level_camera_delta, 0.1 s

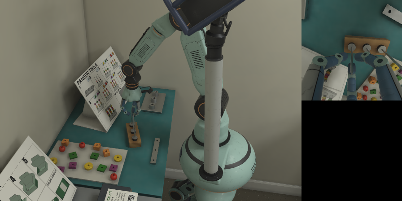R -55 863 1116, 0 100 0, -26 0 -97, 17, tips 0 -18 146, 13 8 145, -13 8 145. Base. Camera 978, 2 58 82, 100 -4 0

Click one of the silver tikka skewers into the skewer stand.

R500523500500500500496t500502499i498499499m502499499 B500500500
